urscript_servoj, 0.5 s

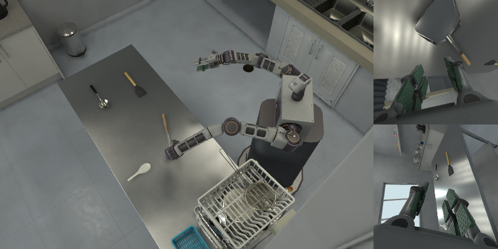R joints 43 47 -21 121 -146 72 132, 678 -261 367, 92 12 -37, -38 11 -92, 44. L joints 100 -9 129 49 -87 -92 49, 744 243 116, 2 -66 -75, 99 -6 8, 50. Torso joints 388. Camera 411 1201 2026, 13 -50 -85, -98 -17 -5
servoj([0.7425, 0.8227, -0.3673, 2.1115, -2.5492, 1.2628, 2.3039]) # right
rq_move(154) # right
servoj([1.7408, -0.1577, 2.2472, 0.8521, -1.5270, -1.6122, 0.8484]) # left
rq_move(141) # left
set_torso([0.388])

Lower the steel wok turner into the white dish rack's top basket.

servoj([1.7445, -0.2767, 2.2865, 0.9332, -1.3336, -1.2883, 1.0248]) # left
